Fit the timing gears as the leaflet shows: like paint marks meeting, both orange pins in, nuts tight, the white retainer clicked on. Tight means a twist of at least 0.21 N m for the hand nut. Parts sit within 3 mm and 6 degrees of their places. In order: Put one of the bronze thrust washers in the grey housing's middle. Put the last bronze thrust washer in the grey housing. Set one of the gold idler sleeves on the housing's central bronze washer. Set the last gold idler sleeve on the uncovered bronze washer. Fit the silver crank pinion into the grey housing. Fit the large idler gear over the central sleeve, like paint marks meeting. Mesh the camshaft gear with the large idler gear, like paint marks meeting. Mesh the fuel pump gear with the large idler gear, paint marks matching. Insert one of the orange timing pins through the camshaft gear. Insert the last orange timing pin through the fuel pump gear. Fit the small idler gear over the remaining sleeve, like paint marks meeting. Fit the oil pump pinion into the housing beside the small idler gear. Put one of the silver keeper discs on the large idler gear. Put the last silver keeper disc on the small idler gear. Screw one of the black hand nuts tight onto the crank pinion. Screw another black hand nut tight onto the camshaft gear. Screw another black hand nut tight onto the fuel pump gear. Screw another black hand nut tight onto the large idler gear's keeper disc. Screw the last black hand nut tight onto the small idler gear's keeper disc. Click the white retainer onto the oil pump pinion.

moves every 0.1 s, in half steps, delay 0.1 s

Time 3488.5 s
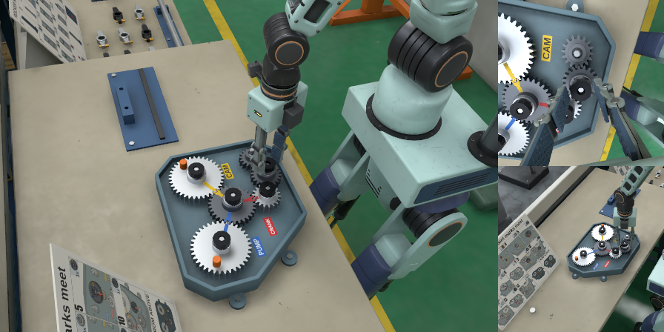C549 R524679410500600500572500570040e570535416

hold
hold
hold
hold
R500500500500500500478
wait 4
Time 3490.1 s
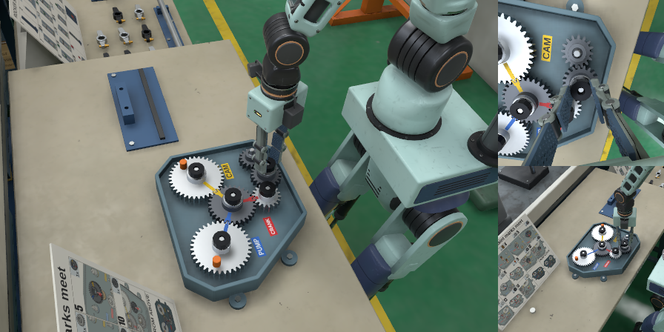C549 R524679410500600500572500570031e570535416

R500500500500500500509
hold
hold
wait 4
R500500500500500500478
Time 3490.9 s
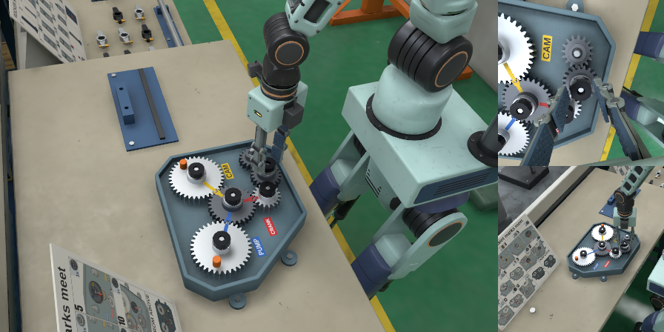C549 R524679410500600500572500570040e570535416

hold
hold
hold
hold
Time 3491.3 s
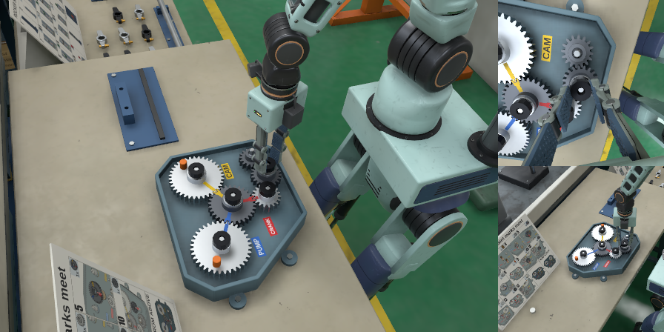C549 R524679410500600500572500570032e570535416

hold
hold
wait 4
R500500500500500500514
R500500500500500500509
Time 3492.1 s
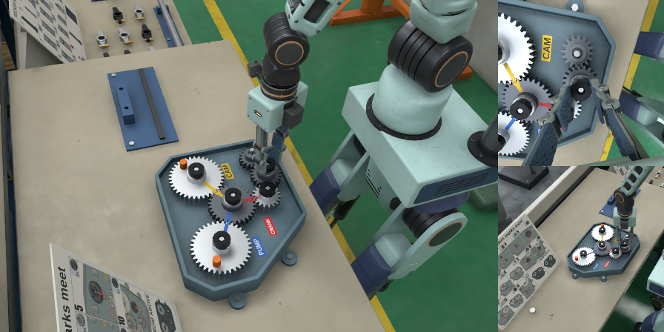C549 R524679410500600500572500570032e570535416

hold
hold
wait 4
R500500500500500500478
hold
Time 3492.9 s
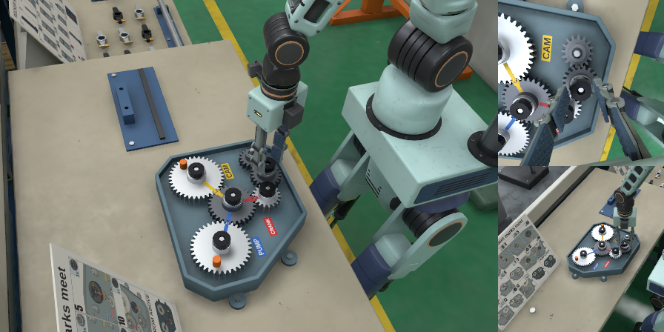C549 R524679410500600500572500570040e570535416

hold
hold
hold
hold
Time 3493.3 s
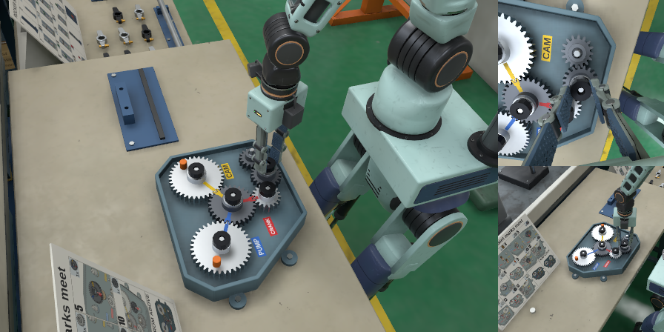C549 R524679410500600500572500570032e570535416

hold
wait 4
R500500500500500500514
R500500500500500500509
hold
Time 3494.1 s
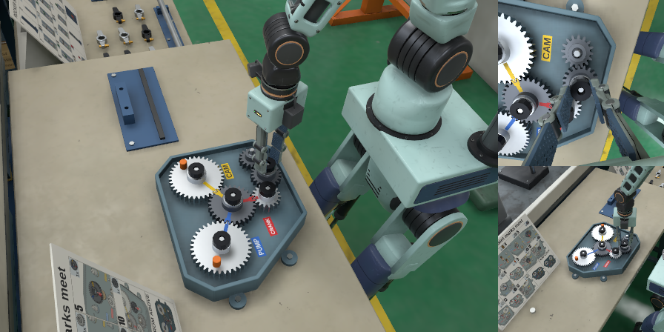C549 R524679410500600500572500570033e570535416

hold
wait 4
R500500500500500500478
hold
hold
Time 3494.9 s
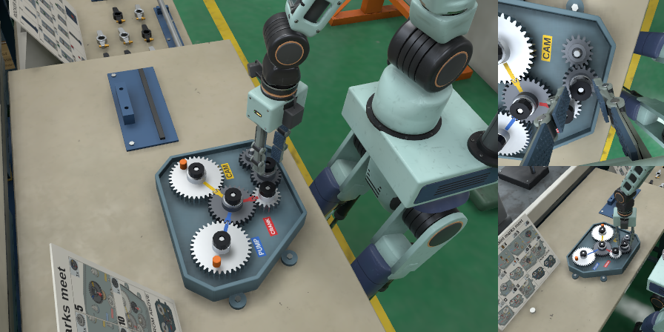C549 R524679410500600500572500570038e570535416

hold
hold
hold
hold
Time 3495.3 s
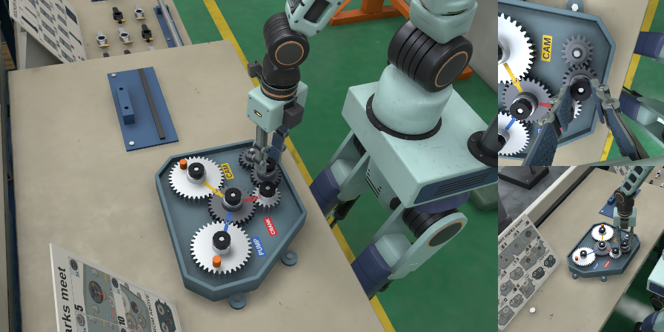C549 R524679410500600500572500570031e570535416

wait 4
R500500500500500500514
R500500500500500500509
hold
hold
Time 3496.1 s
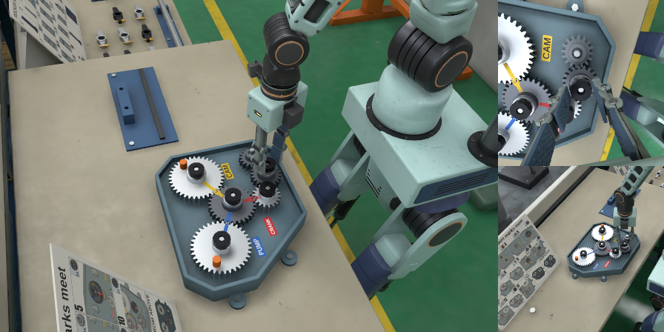C549 R524679410500600500572500570041e570535416

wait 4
R500500500500500500478
hold
hold
hold
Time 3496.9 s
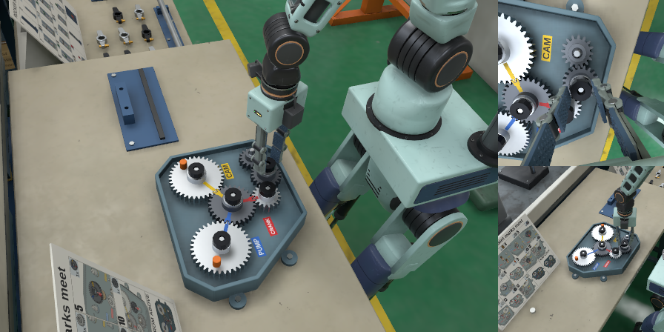C549 R524679410500600500572500570033e570535416

hold
hold
hold
hold
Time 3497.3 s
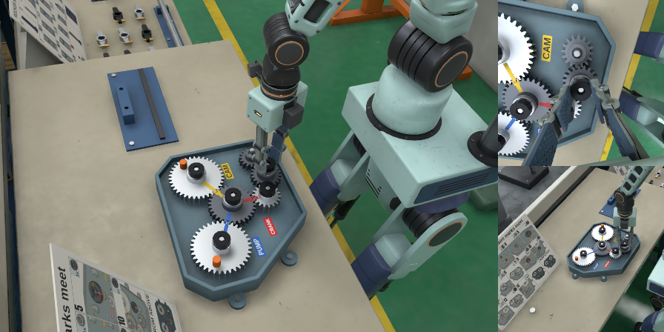C549 R524679410500600500572500570031e570535416

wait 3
R500500500500500500515
R500500500500500500509
hold
hold
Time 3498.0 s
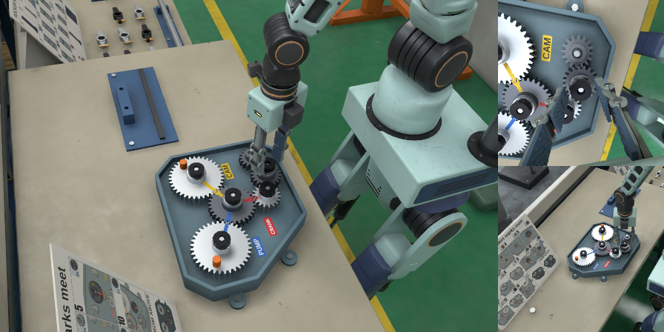C549 R524679410500600500572500570047e570535416

hold
hold
hold
hold
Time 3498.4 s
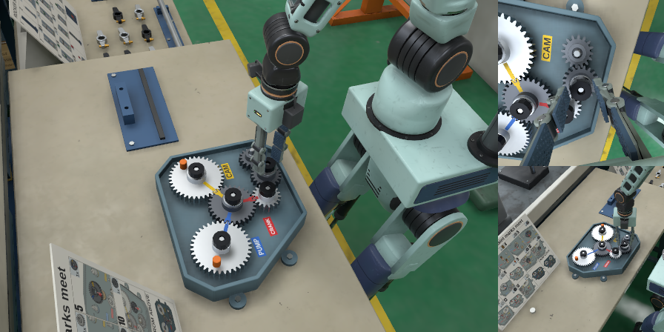C549 R524679410500600500572500570040e570535416

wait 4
R500500500500500500478
hold
hold
hold
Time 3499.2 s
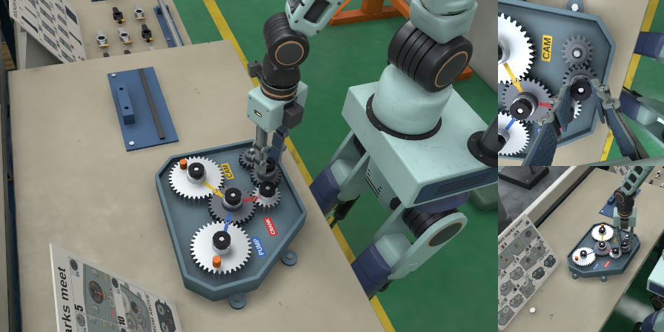C549 R524679410500600500572500570032e570535416

hold
hold
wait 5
R500500500500500500514
R500500500500500500509
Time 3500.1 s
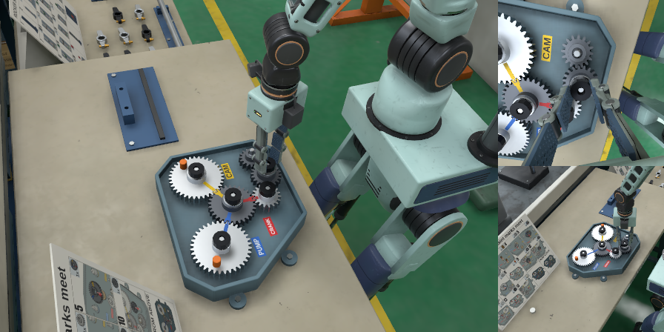C549 R524679410500600500572500570031e570535416

hold
hold
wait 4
R500500500500500500478
hold
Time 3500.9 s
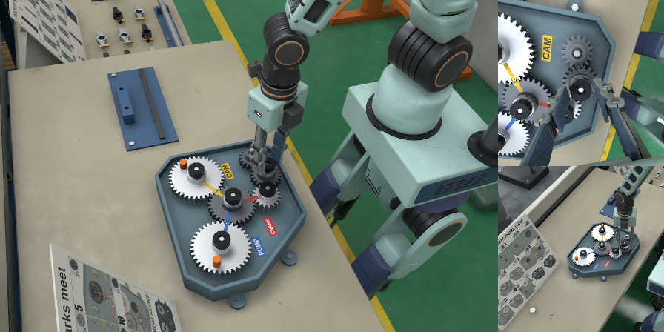C549 R524679410500600500572500570040e570535416

hold
hold
hold
hold
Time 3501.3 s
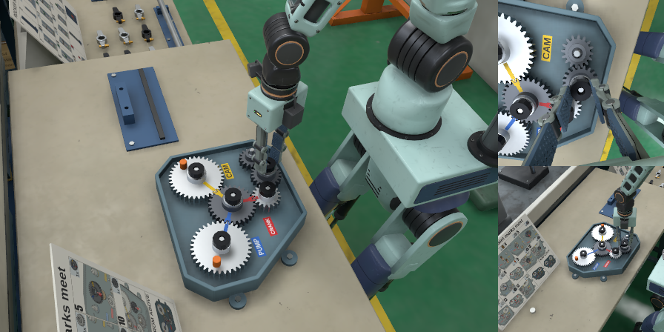C549 R524679410500600500572500570032e570535416

hold
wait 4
R500500500500500500515
R500500500500500500509
hold
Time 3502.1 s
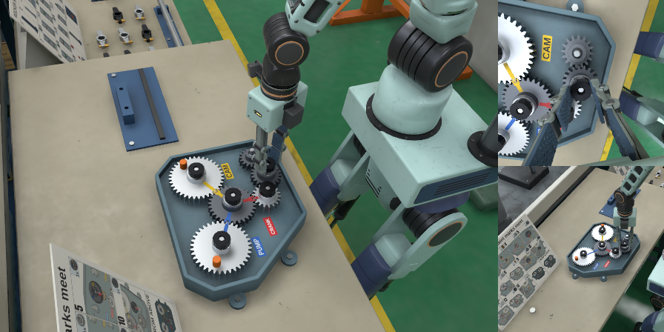C549 R524679410500600500572500570035e570535416

hold
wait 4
R500500500500500500478
hold
hold
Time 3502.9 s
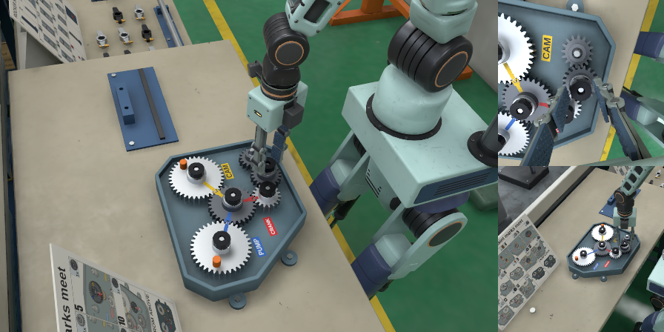C549 R524679410500600500572500570039e570535416

hold
hold
hold
hold
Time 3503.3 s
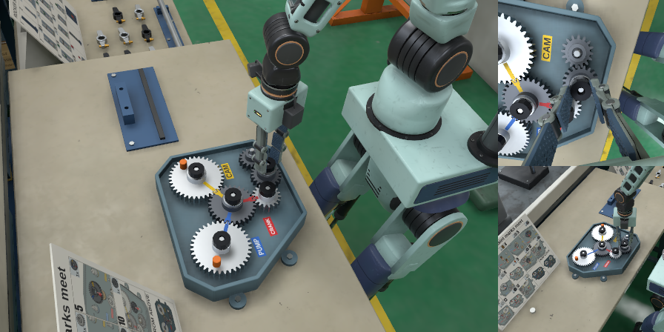C549 R524679410500600500572500570031e570535416

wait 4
R500500500500500500514
R500500500500500500509
hold
hold
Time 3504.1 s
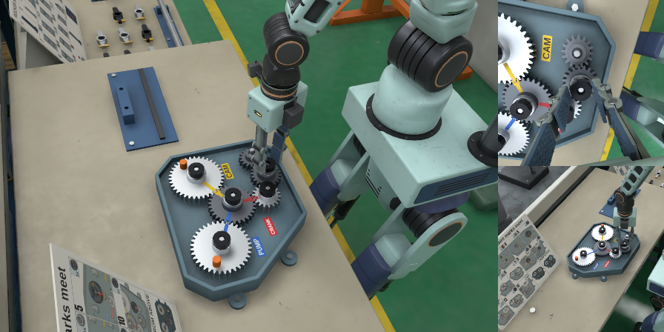C549 R524679410500600500572500570041e570535416

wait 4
R500500500500500500478
hold
hold
hold
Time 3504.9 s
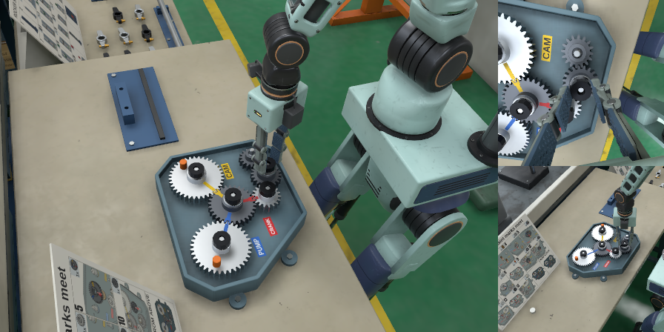C549 R524679410500600500572500570032e570535416

hold
hold
hold
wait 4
R500500500500500500514
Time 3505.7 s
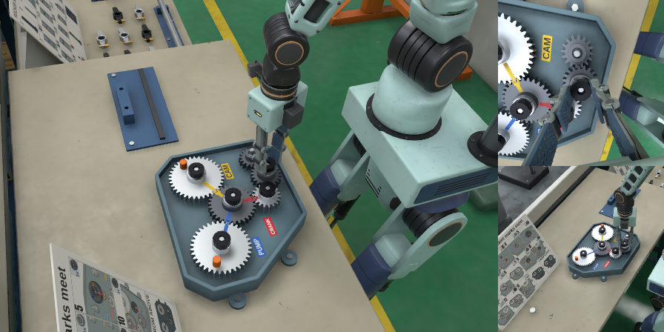C549 R524679410500600500572500570031e570535416

R500500500500500500509
hold
hold
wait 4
R500500500500500500478
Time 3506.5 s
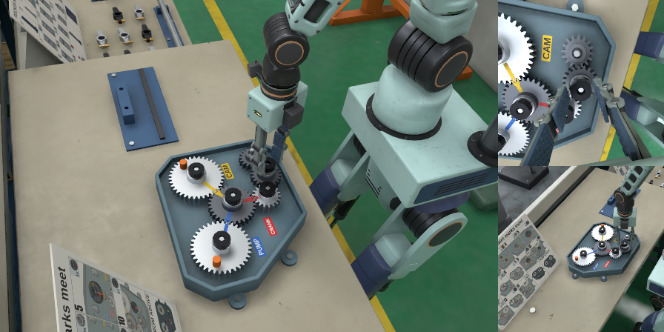C549 R524679410500600500572500570040e570535416

hold
hold
hold
hold
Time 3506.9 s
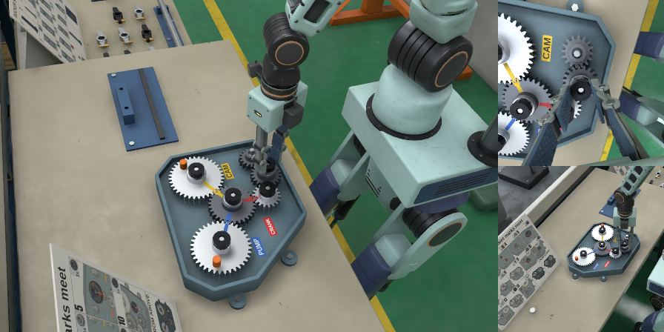C549 R524679410500600500572500570032e570535416

hold
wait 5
R500500500500500500514
R500500500500500500509
hold
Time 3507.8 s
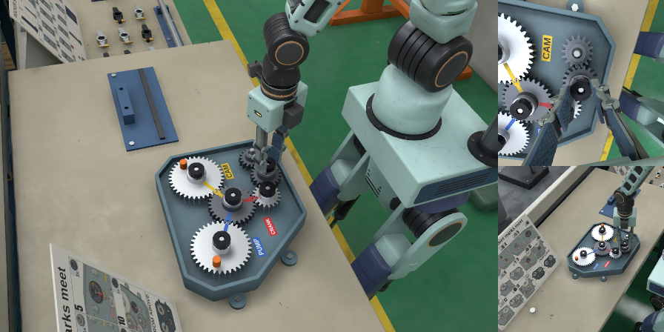C549 R524679410500600500572500570033e570535416

hold
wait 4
R500500500500500500478
hold
hold
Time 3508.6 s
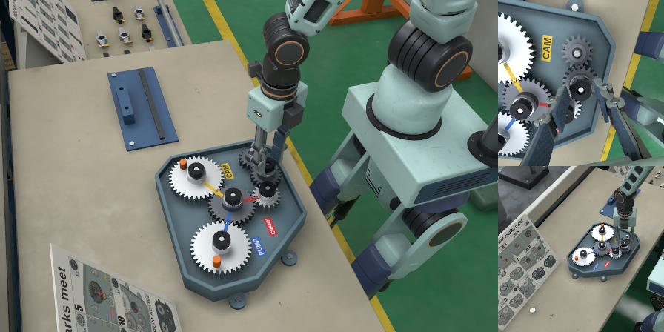C549 R524679410500600500572500570037e570535416

hold
hold
hold
hold
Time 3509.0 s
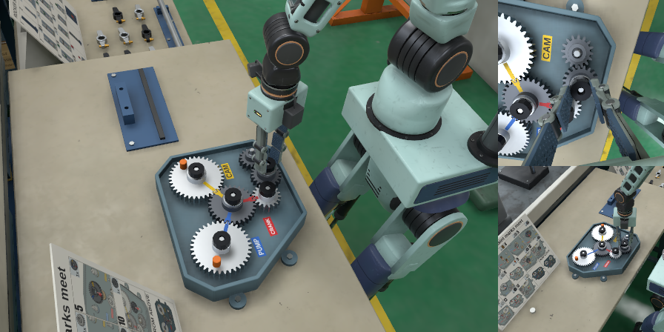C549 R524679410500600500572500570031e570535416

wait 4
R500500500500500500514
R500500500500500500509
hold
hold
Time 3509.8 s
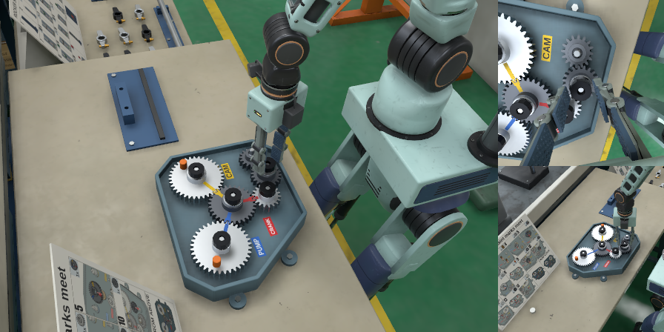C549 R524679410500600500572500570040e570535416

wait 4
R500500500500500500478
hold
hold
hold
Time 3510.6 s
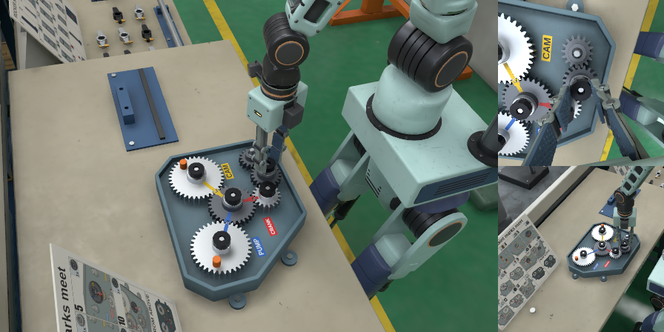C549 R524679410500600500572500570032e570535416

hold
hold
hold
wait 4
R500500500500500500514
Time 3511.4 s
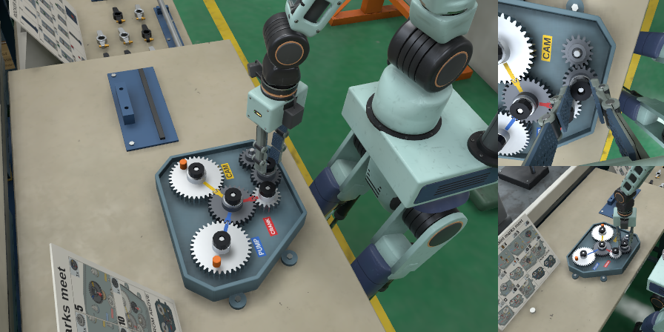C549 R524679410500600500572500570031e570535416

R500500500500500500509
hold
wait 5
R500500500500500500478
hold
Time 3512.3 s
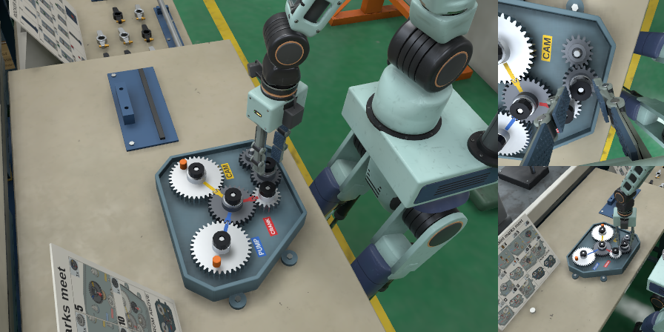C549 R524679410500600500572500570040e570535416

hold
hold
hold
hold
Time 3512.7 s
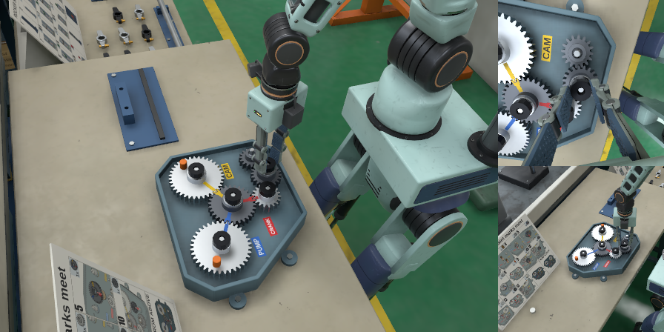C549 R524679410500600500572500570032e570535416

hold
hold
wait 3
R500500500500500500514
R500500500500500500509
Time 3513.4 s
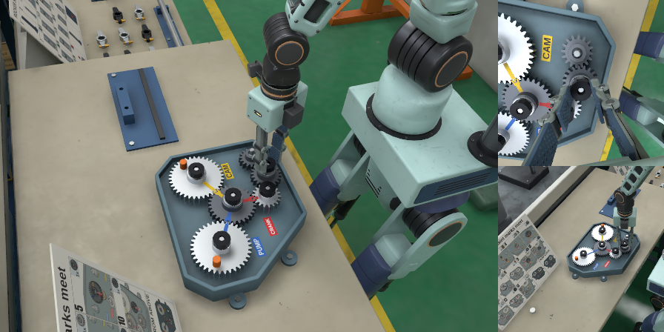C549 R524679410500600500572500570031e570535416

hold
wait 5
R500500500500500500478
hold
hold
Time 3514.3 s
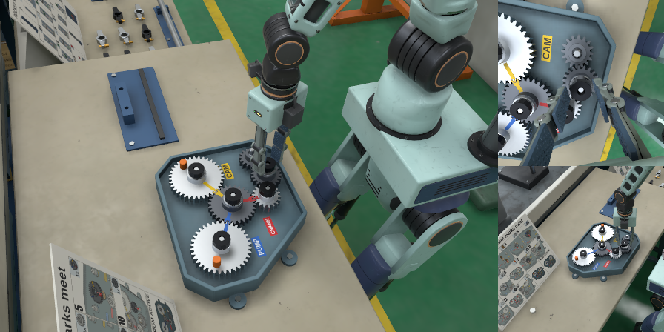C549 R524679410500600500572500570040e570535416

hold
hold
hold
hold
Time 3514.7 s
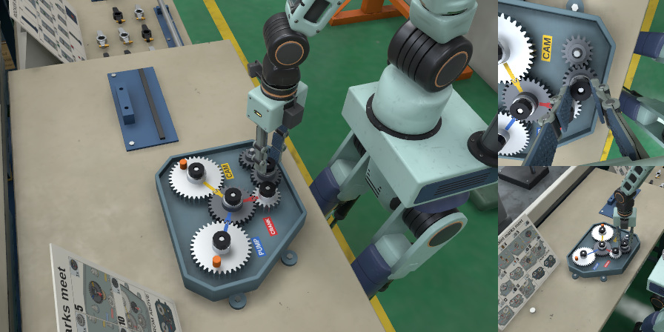C549 R524679410500600500572500570031e570535416

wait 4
R500500500500500500515
R500500500500500500509
hold
hold
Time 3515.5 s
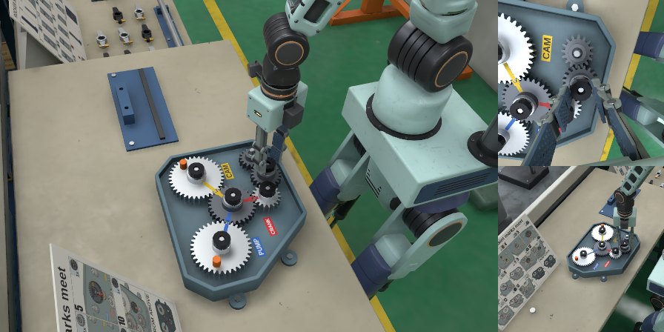C549 R524679410500600500572500570039e570535416

hold
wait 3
R500500500500500500478
hold
hold
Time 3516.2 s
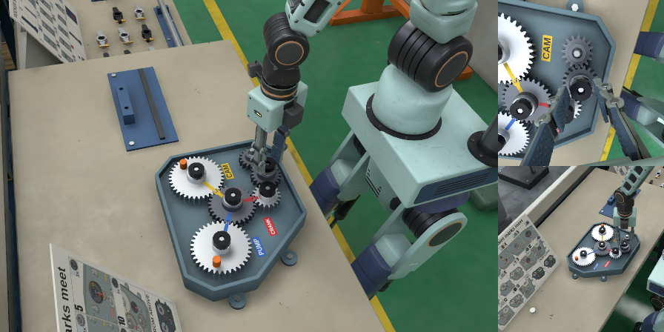C549 R524679410500600500572500570036e570535416

hold
hold
hold
hold
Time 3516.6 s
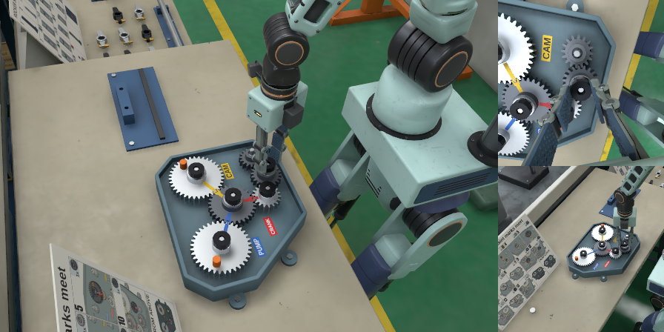C549 R524679410500600500572500570031e570535416

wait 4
R500500500500500500515
R500500500500500500509
hold
hold
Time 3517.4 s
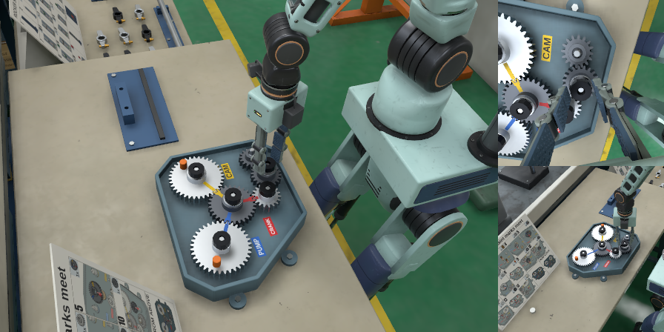C549 R524679410500600500572500570041e570535416

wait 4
R500500500500500500478
hold
hold
hold
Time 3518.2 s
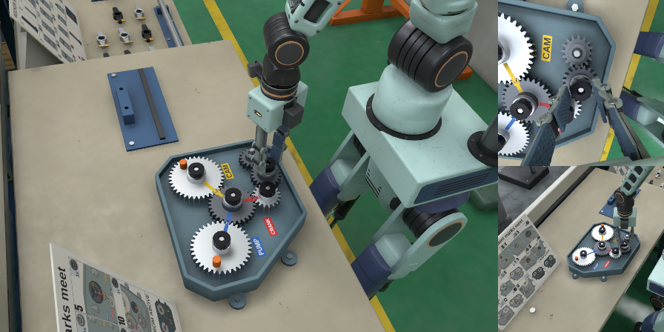C549 R524679410500600500572500570033e570535416

hold
hold
hold
hold
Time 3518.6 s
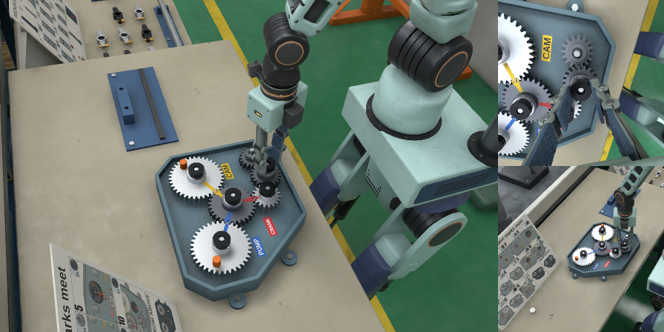C549 R524679410500600500572500570031e570535416

hold
hold
hold
R500500500500500500515
R500500500500500500509
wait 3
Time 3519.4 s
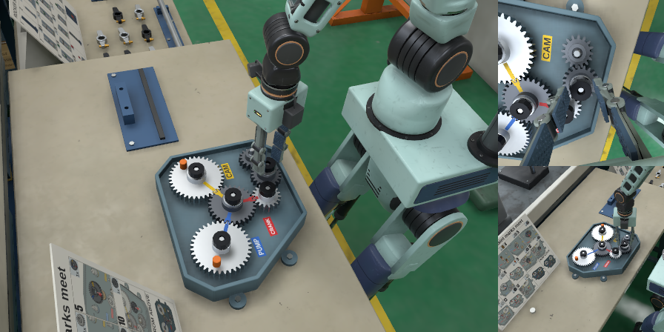C549 R524679410500600500572500570040e570535416

hold
hold
hold
R500500500500500500478
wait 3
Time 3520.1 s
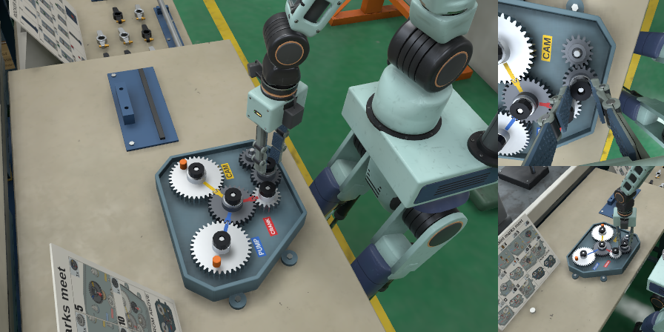C549 R524679410500600500572500570032e570535416

hold
hold
hold
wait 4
R500500500500500500515
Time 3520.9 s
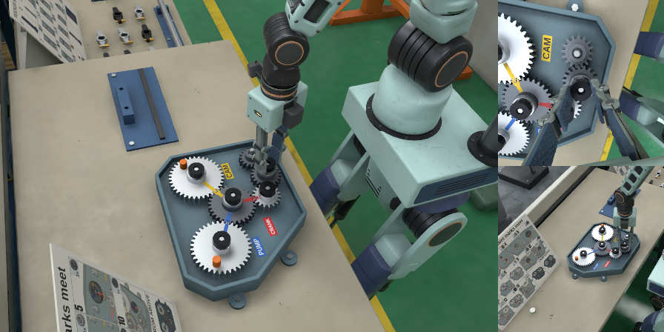C549 R524679410500600500572500570031e570535416

R500500500500500500509
hold
hold
hold
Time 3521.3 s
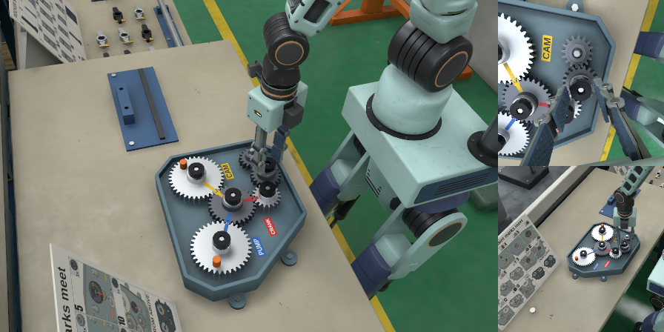C549 R524679410500600500572500570040e570535416

hold
hold
hold
R500500500500500500478
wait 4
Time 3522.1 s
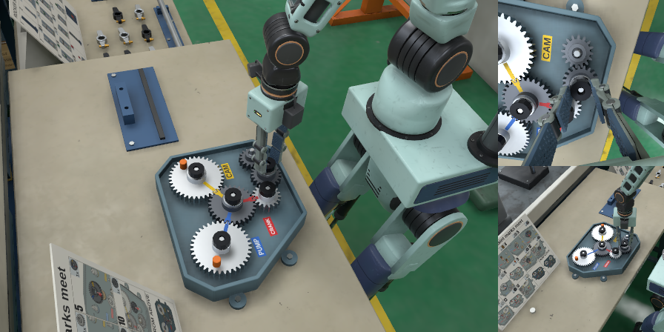C549 R524679410500600500572500570032e570535416

hold
hold
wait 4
R500500500500500500514
R500500500500500500509
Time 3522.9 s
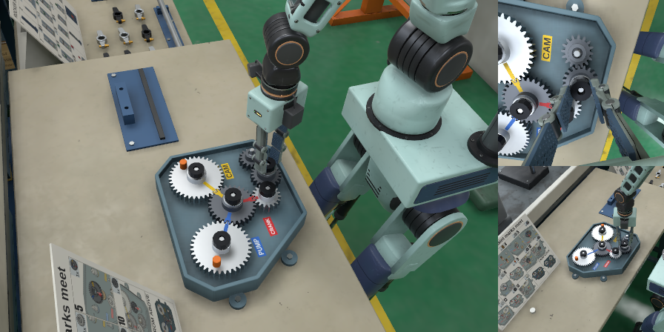C549 R524679410500600500572500570031e570535416

hold
hold
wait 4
R500500500500500500478
hold
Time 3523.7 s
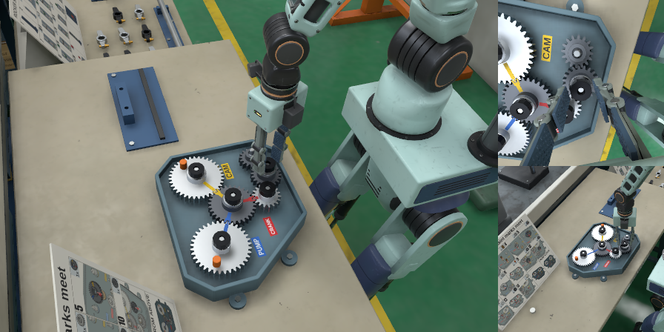C549 R524679410500600500572500570040e570535416

hold
hold
hold
hold
